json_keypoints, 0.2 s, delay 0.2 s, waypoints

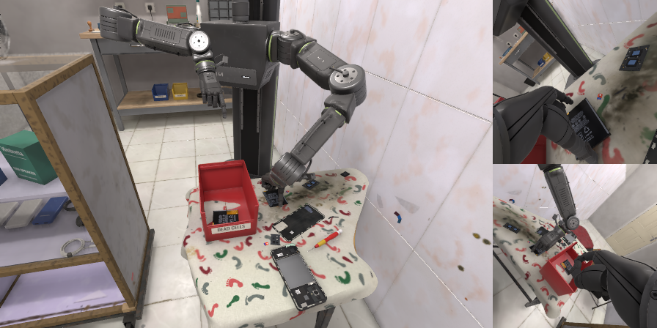R 366 50 827, -1 -3 -100, 70 71 -3, 0, tips 28 65 80, 24 92 102, 4 34 54, -8 31 49, -18 32 46. L 414 284 581, -1 -1 -100, 79 61 -1, 60, tips 12 10 103, 13 -89 104, 5 -37 62, -8 -34 56, -18 -33 50. Camera 1027 434 1127, -76 -32 -56, -39 92 0
{"right": {"points": [367.0, 53.7, 946.4, 358.7, 42.6, 826.8, 372.7, 56.8, 826.2], "thumb": [27.7, 65.5, 79.5], "index": [24.1, 92.4, 101.9], "middle": [4.3, 33.8, 54.1], "ring": [-8.2, 31.3, 49.3], "little": [-18.4, 31.5, 45.8]}, "left": {"points": [414.9, 284.8, 701.5, 445.6, 308.8, 581.1, 382.0, 259.6, 581.9], "thumb": [12.3, 10.2, 103.3], "index": [13.2, -88.6, 104.0], "middle": [4.8, -36.9, 62.2], "ring": [-8.2, -33.7, 55.9], "little": [-18.2, -32.6, 50.4]}}

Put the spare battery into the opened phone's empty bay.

{"right": {"points": [366.5, 53.3, 946.8, 358.9, 42.4, 827.2, 372.9, 56.7, 826.7], "thumb": [27.8, 65.8, 79.7], "index": [23.9, 92.2, 101.6], "middle": [4.3, 33.6, 54.9], "ring": [-8.2, 31.4, 49.3], "little": [-18.3, 31.5, 45.4]}, "left": {"points": [413.6, 284.2, 694.1, 444.4, 307.7, 573.9, 381.4, 259.9, 574.4], "thumb": [12.4, 9.3, 104.1], "index": [12.7, -85.2, 105.1], "middle": [4.8, -36.6, 63.0], "ring": [-8.3, -33.8, 56.1], "little": [-17.8, -32.5, 50.6]}}
